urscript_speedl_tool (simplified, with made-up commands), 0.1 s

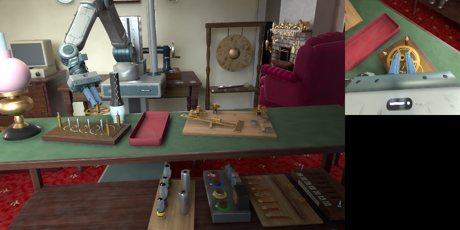R -289 268 916, 51 73 -46, -68 1 -73, 12. Base. Camera 398, -1 33 94, 100 3 0

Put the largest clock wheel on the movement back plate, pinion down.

speedl(in_tool([-0.025, 0.005, 0.074, 0.00, 0.00, 0.00]), a=5)
rq_move(255)
set_base([0.000, 0.000, 0.00])
